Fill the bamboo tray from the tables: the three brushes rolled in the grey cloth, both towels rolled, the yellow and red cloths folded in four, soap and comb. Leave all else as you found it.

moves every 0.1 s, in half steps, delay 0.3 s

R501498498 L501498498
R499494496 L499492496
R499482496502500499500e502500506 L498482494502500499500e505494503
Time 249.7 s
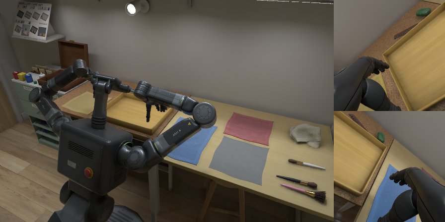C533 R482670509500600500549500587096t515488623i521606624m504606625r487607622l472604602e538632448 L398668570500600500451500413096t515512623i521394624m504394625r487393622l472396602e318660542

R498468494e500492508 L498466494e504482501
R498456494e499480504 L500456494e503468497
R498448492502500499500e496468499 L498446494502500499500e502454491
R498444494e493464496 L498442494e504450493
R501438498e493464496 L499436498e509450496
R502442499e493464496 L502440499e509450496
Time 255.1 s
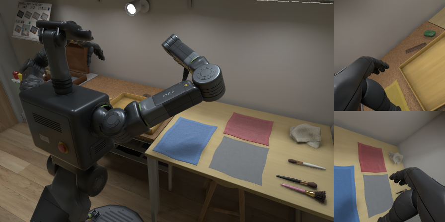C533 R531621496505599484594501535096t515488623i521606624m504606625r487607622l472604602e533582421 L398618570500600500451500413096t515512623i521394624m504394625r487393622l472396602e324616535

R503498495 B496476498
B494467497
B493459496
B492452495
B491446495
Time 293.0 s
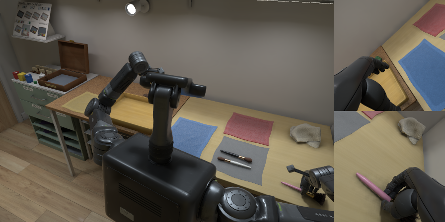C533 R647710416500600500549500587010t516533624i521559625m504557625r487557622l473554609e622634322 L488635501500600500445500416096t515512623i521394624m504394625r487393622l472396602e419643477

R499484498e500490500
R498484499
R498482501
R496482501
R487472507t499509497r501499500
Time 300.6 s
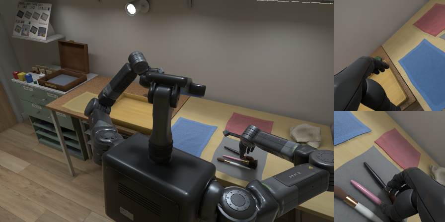C533 R592699463500600500536500593024t515527625i521566626m504567625r487567621l472569609e617630370 L487635501500600500445500416096t515512623i521394624m504394625r487393622l472396602e419643476

R497498503497502503500t500496500i500505500m500504500r500505500l500504500
R494496510493506506500t500490500i500510500m500510500r500510500l500510500
R492494517491506506500t500485500i500515500m500515500r500513500l501512500
R492494517491506506500t500482500i500517500m500517500r500515501l500517500
R491494515494506508500t500482500i500518500m500518500r500517500l501514499
R493494512494508508500t500481500i500518500m500518500r500520500l500514497
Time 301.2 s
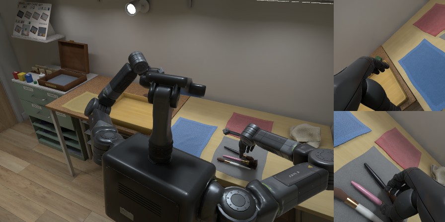C533 R591698464498600498537502593032t515524625i521570626m504570625r487571621l472573609e616630372 L487635501500600500445500416096t515512623i521394624m504394625r487393622l472396602e419643476

R493494512494508508500t500482499i499515500m500518500r500517499l500514494
R493494514491506506500t500486498i499511499m500514500r500514500
R493496514491506506500i500507498r500509500
R493496514492506508500l499504498
R493496514494506508500e485492522
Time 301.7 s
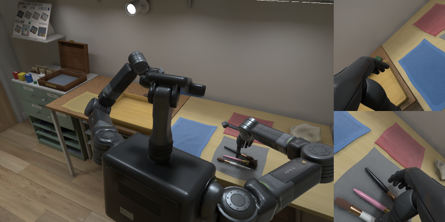C533 R589697468491599492542511590088t515495625i521599626m504598626r487598622l473595607e614629377 L487635501500600500445500416096t515512623i521394624m504394625r487393622l472396602e419643476

R493494514494506508500e484494525
R491492515493506506500
R493494512491506506500
R496496507
R499498502499502502500
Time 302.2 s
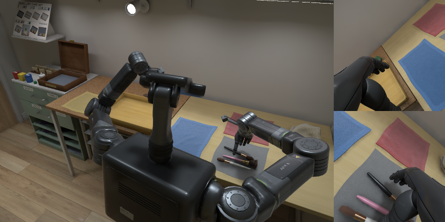C533 R587697472484598486546520587096t515488623i521605624m504606626r487607622l472604602e610628383 L487635501500600500445500416096t515512623i521394624m504394625r487393622l472396602e419643476

R499498498
hold
hold
hold
hold
hold
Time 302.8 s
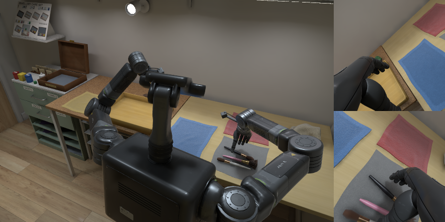C533 R586696474480597483548525584096t515488623i521605624m504606626r487607622l472604602e608629386 L487635501500600500445500416096t515512623i521394624m504394625r487393622l472396602e419643476

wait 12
R501506498
R501512498
R501518498
R499516498
R499518498
R501518498
R501518496
R501516496
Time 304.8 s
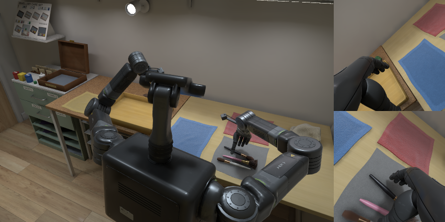C533 R586699474480597483547525585096t515488623i521605624m504606626r487607622l472604602e608630387 L487636501500600500445500416096t515512623i521394624m504394625r487393622l472396602e419643476

R499516498
R501516498
R498512492502500499500
R497504488
R494498485502498499500
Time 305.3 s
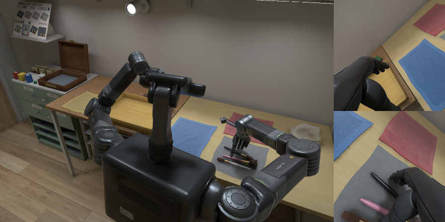C533 R586704474480597483548525584096t515488623i521605624m504606626r487607622l472604602e608633387 L487635501500600500445500416096t515512623i521394624m504394625r487393622l472396602e419643476

R494498485502498499500
R494498485503498497500
R495500487
R495498487
R494500485502498499500
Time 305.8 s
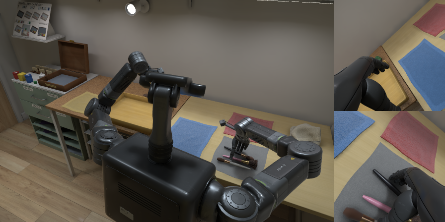C533 R585706471481597484547523585096t515488623i521605624m504606626r487607622l472604602e609634385 L487635501500600500445500416096t515512623i521394624m504394625r487393622l472396602e419643476

R496502486506498498500
R497504490509498496500e507496488
R498504492511500495500
R498502492511500495500
R498504492511500495500
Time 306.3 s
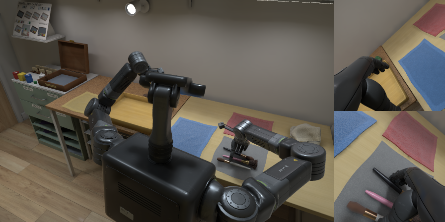C533 R583706469483598486546520586096t515488623i521605624m504606626r487607622l472604602e611634383 L487636501500600500445500416096t515512623i521394624m504394625r487393622l472396602e419643476

R498504492511498495500
R498504492511498495500
R498504492511498495500
R498504492511500495500
R498504492511500495500
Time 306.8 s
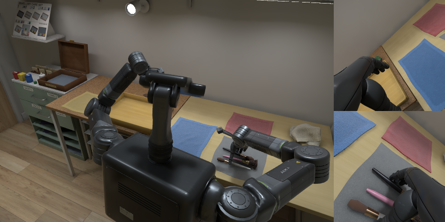C533 R583708468487599495547510588096t515488623i521605624m504606626r487607622l472604602e612634380 L487636501500600500445500416096t515512623i521394624m504394625r487393622l472396602e419643476

R498502494507500496500
hold
R499498498
hold
hold
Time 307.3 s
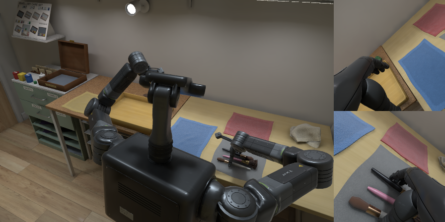C533 R583709467492600504546500589096t515488623i521606624m504606626r487607622l472604602e614636378 L487635501500600500445500416096t515512623i521394624m504394625r487393622l472396602e419643476

hold
hold
hold
hold
hold
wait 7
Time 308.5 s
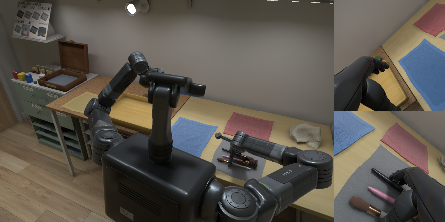C533 R583709467492600504546500589096t515488623i521606624m504606626r487607622l472604602e614636378 L487635501500600500445500416096t515512623i521394624m504394625r487393622l472396602e419643476

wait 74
Rt500503501i500498501
Rt500511501i500490501m500494499r500494500l501496502
Rt500516501i500484501m500489499r500488500l501491504
Rm500489499
Rt500511500i500490500m500488501r500489500l500495503
Rt500512500i500489500m500487501r500489500l500495503
Rt500507500i500490500m500488500r500489500l500490503
Rt500506500i500496500m500489500r500489500l500491502
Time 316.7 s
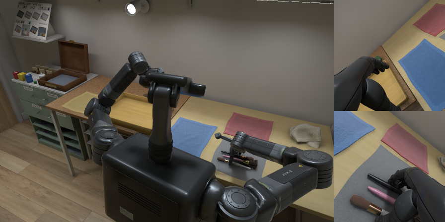C533 R583709467492600504546500589074t515503624i521590625m504595625r487596622l472596606e614636378 L487635501500600500445500416096t515512623i521394624m504394625r487393622l472396602e419643476

Rt500504500i500497500m500495500r500495500l500493501
Rt500501500m499500500r500496500l499498499
Rt500505500i500495500m500500499r500498500l499498498
Rt500499500i500499500m500499500l499503498
Rt500504500i500498500m500497500l500500499
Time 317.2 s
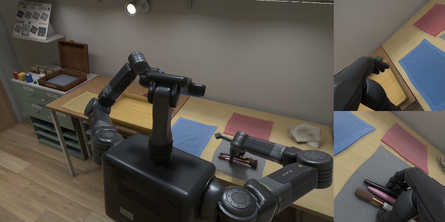C533 R583709467492600504546500589051t515514624i521580626m504580625r487581622l473582611e614636378 L487635501500600500445500416096t515512623i521394624m504394625r487393622l472396602e419643476

Rt500499500i500502500
Rm500499500
Rl500499500
hold
hold
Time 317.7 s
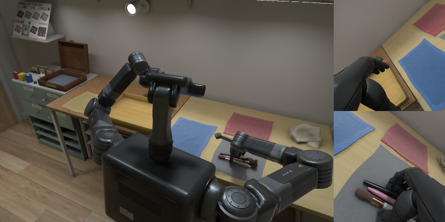C533 R583709467492600504546500589047t515516624i521578626m504579625r487580622l473582609e614636378 L487635501500600500445500416096t515512623i521394624m504394625r487393622l472396602e419643476

hold
hold
hold
hold
R501492498
